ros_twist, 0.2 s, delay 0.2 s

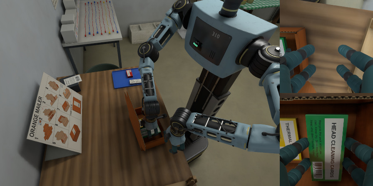R 428 65 70, 0 0 -100, 16 99 0, 49, tips 19 -32 131, 19 33 131, -19 33 131, -19 -33 131. L 401 217 171, 0 0 -100, 17 99 0, 35, tips 19 25 131, 19 -25 131, -19 -25 131, -19 25 131. Base. Camera 680 408 897, -31 -57 -76, -88 48 0

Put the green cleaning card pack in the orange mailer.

right_twist: {linear: {x: 0.002, y: 0.000, z: -0.067}, angular: {x: 0.00, y: 0.00, z: 0.00}}
right_gripper: {position: 0.035}
right_thumb: {thumb_x: 0.000, thumb_y: 0.000, thumb_z: 0.000}
right_index: {index_x: 0.000, index_y: 0.000, index_z: 0.000}
right_middle: {middle_x: 0.000, middle_y: 0.000, middle_z: 0.000}
right_ring: {ring_x: 0.000, ring_y: 0.000, ring_z: 0.000}
left_twist: {linear: {x: 0.000, y: 0.000, z: 0.000}, angular: {x: 0.00, y: 0.00, z: 0.00}}
left_gripper: {position: 0.035}
left_thumb: {thumb_x: 0.000, thumb_y: 0.000, thumb_z: 0.000}
left_index: {index_x: 0.000, index_y: 0.000, index_z: 0.000}
left_middle: {middle_x: 0.000, middle_y: 0.000, middle_z: 0.000}
left_ring: {ring_x: 0.000, ring_y: 0.000, ring_z: 0.000}
cmd_vel: {linear: {x: 0.000, y: 0.000}, angular: {z: 0.00}}
